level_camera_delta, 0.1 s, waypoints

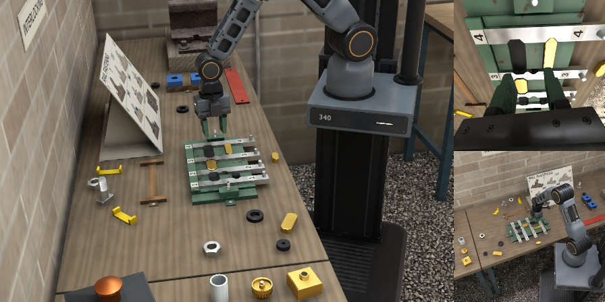R -72 776 1513, 3 100 -6, 96 -1 28, 41. Base. Camera 874, -2 49 87, 100 4 0

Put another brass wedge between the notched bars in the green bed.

R507499565494486498516 B500500500
